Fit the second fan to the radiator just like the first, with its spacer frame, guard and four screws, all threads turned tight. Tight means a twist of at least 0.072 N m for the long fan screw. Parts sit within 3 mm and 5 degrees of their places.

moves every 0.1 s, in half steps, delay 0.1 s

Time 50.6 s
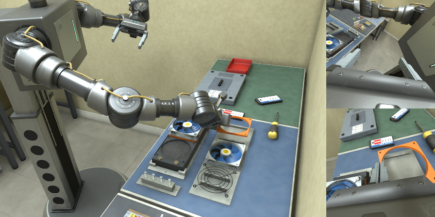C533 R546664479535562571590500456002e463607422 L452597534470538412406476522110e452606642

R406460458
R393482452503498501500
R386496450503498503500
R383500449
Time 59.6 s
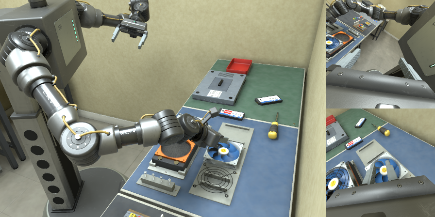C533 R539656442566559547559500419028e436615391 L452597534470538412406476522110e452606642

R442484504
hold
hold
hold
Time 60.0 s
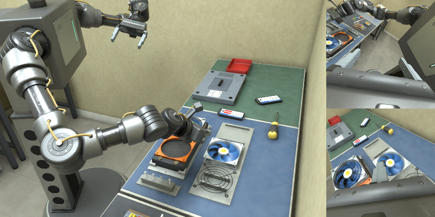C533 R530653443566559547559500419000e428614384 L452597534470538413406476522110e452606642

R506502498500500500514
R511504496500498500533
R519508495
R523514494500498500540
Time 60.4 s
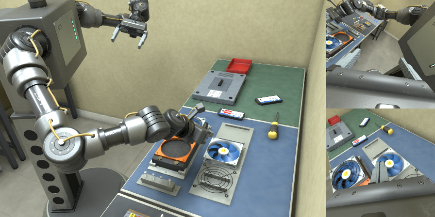C533 R531653442565559548559500419009e429614385 L452597534470538413406476522110e452606642

R525522493500498500534
R527528492
R525538493
R521546494
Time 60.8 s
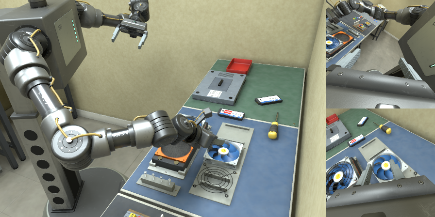C533 R537658441565559549560500420050e432615388 L452597534470538413406476522110e452606642

R517542494
R511534496
R508520497
R502508499
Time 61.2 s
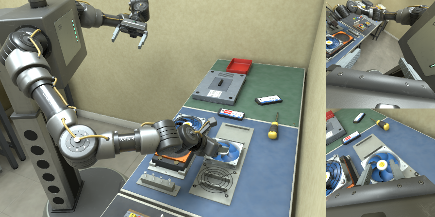C533 R540666440565559549560500420050e435617391 L452597534470538413406476522110e452606642

hold
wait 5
R506508506
R512518510
R518524515
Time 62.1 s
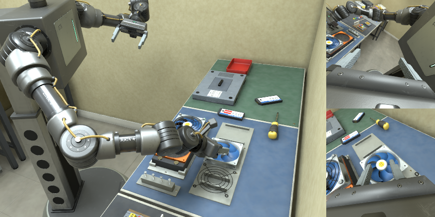C533 R540667440565559549560500420050e435618392 L452597534470538413406476522110e452606642

R520524514
R515522512
R509516507
R503508503
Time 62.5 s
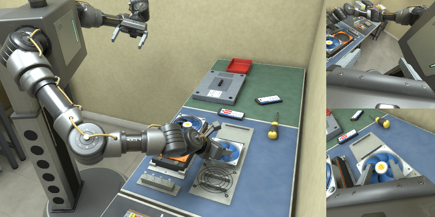C533 R544672443565559549560500420050e439620397 L452597534470538413406476522110e452606642

hold
hold
R500502500498500501460
R500502500500500500460
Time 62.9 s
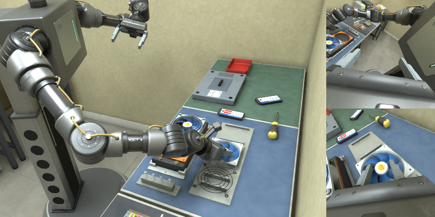C533 R544673443565559549560500420050e439620398 L452597534470538413406476522110e452606642

R500500500500500500460
R500500500501500502490
R500500500501500502490
R500500500500500500490
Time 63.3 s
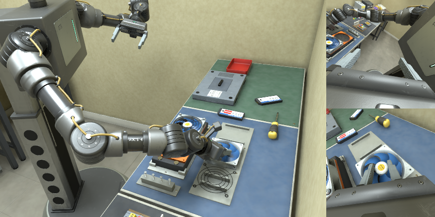C533 R544673443565559548560500420038e439620398 L452597534470538413406476522110e452606642

hold
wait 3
R498482501
R496458501
R485424501
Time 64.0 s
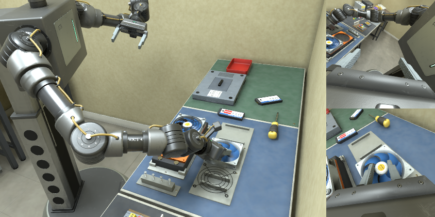C533 R544672443565559548560500420038e439620397 L452597534470538413406476522110e452606642

R467408502
R430418502
R399442503
R375472503
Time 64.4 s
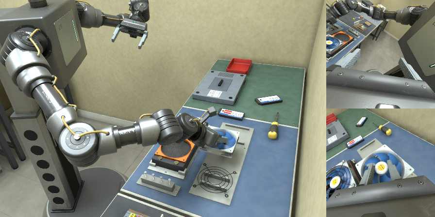C533 R538656443565559548560499420038e434614389 L453597534470538412406476522110e452606642

R368488505500500500500
R369498507
R377504508
R412520509
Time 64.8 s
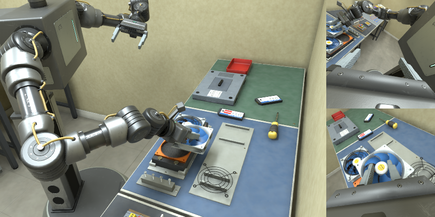C533 R512653444565559547559499419038e415611376 L452597534470538413406476522110e452606642

R448538508
R480546509
R497542510
R503526508
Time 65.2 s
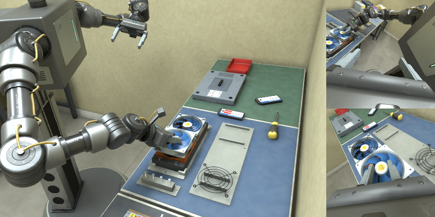C533 R500659446565559548560499420038e406612373 L452597534470538413406476522110e452606642

hold
hold
hold
hold
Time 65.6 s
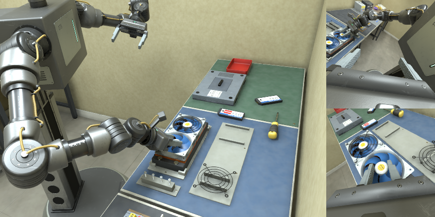C533 R500662447565559548560499420038e406614374 L452597534470538413406476522110e452606642

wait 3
R500502500
R501504502
hold
R499500503500502500500
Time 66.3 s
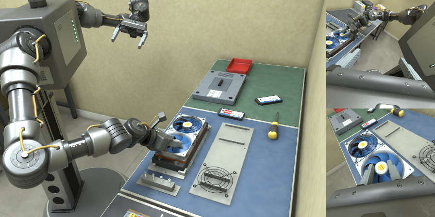C533 R500663447565559548560499420038e406614374 L452597534470538413406476522110e452606642

hold
hold
R500500500
R500500500500500500510
R500500500500500500508
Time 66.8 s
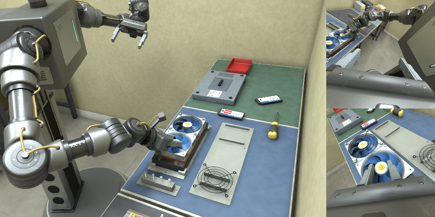C533 R500663447565559547559499419038e406614374 L452597534470538413406476522110e452606642

hold
hold
R497492499
R494478496
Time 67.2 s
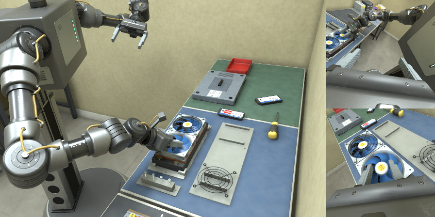C533 R500663447565559547559499419046e406615374 L452597534470538413406476522110e452606642

R499466481500494500500
R509462461500484500500
R525472435500472500500
R543488414500462500500
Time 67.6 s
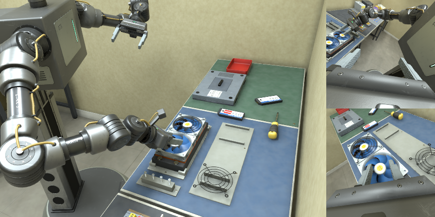C533 R500657443563559550563499422046e406609372 L452597534470538412406476522110e452606642

R554498404501456502500
R555502406503456501500
R549506418503462501500
R542516429502472499500e598470537
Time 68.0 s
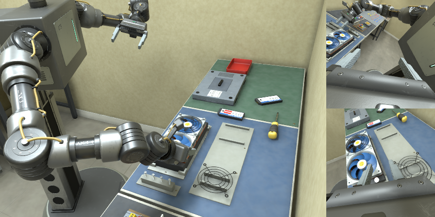C533 R510656425546559566582500443046e416604373 L452597534470538413406476522110e452606642

R533528443500482500500e591472539
R525540457498490501500e575482541
R518544468e558492536
R513540476498498501500e540492528
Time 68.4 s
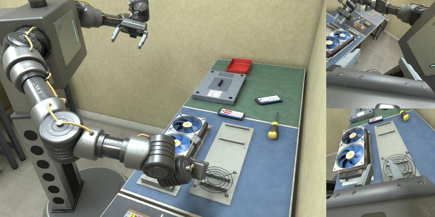C533 R517661413536558573590500456046e434599381 L452597534470538413406476522110e452606642

R509528484
R505514492
hold
hold
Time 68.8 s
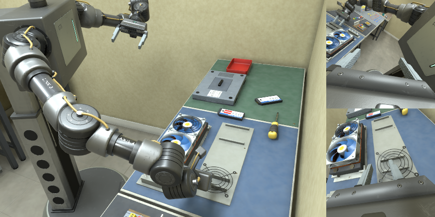C533 R519667410535559573590500457046e440598385 L452597534470538413406476522110e452606642

hold
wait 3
R503510508
R507520514e502508506
R510526522e506512511
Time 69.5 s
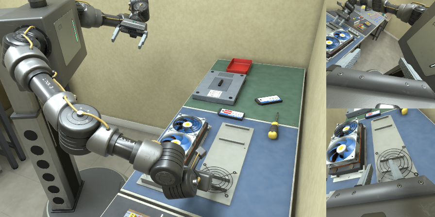C533 R519667410535559573590500456046e440598386 L452597534470538413406476522110e452606642

R510526522
R509522518
R506518511
R502510506
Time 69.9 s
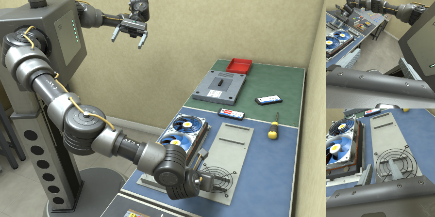C533 R521672414535559573590500457046e442601388 L452597534470538413406476522110e452606642

hold
hold
R500498500499500498460
R500498500500500500460
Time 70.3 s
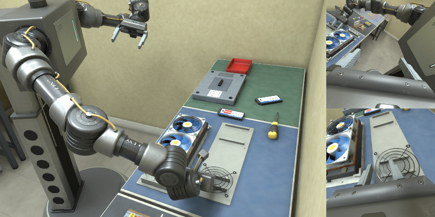C533 R521674415535559573590500456046e443602389 L452597534470538413406476522110e452606642

R500498500500500500460
R500500500500500500490
R500500500500500500490
R500500500500500500490
hold
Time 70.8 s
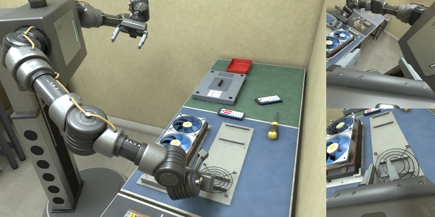C533 R521674415535559573590500457034e442602389 L452597534470538413406476522110e452606642

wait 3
R500484500
R497466503
R490444512
R477432525
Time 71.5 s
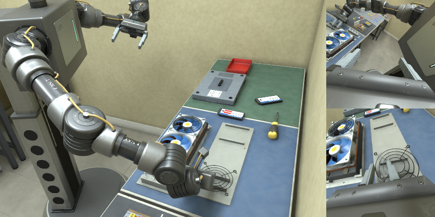C533 R521671415535559573590500456034e441600387 L453597534470538413406476522110e452606642

R459438545
R441454566
R428476582
R423488587
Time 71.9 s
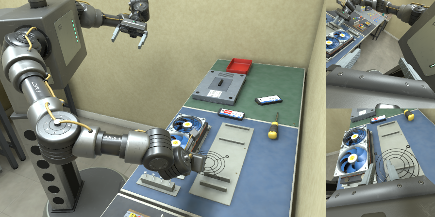C533 R514660423535559572590500456034e428598377 L452597534470538413406476522110e452606642

R424498589
R424500589
R428500584
R438500569
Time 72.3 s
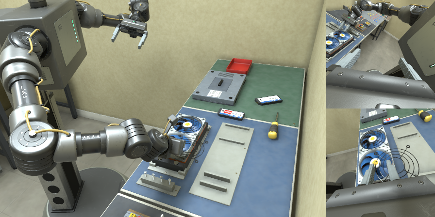C533 R499658441535559572590500456034e416600372 L452597534470538413406476522110e452606642

R461510546
R482520526
R495516510
R499508503
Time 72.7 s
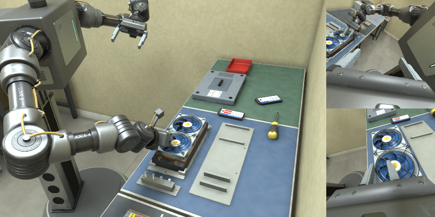C533 R490660451535559573590500456034e413602371 L452597534470538413406476522110e452606642

hold
hold
R500500500
hold
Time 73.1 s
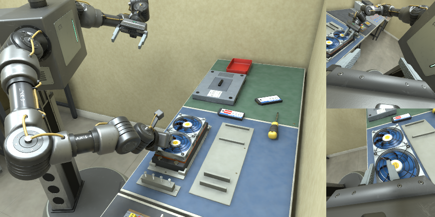C533 R490661451535559573590500456034e413603371 L452597534470538413406476522110e452606642

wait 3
R501500502
R503502501499498498500
R503504501
hold
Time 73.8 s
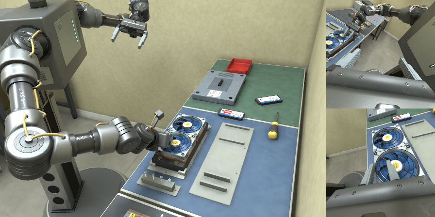C533 R490661452535559573590500457034e413603371 L452597534470538413406476522110e452606642

hold
hold
R500498500500500500510
R500498500500500500508
hold
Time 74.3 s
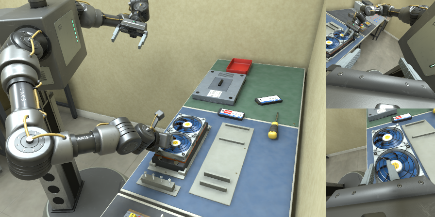C533 R491661452535559573590499457034e413603372 L452597534470538413406476522110e452606642

hold
hold
hold
R497492497
R495474491
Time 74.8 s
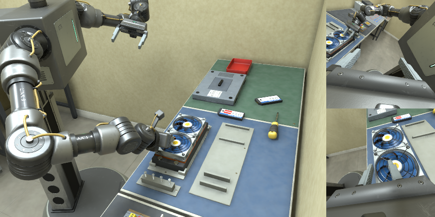C533 R491661452535559573590499457042e413603372 L452597534470538413406476522110e452606642

R497468474491500505496
R501476451475500513500
R508492427457500522492
R513504406440502528500
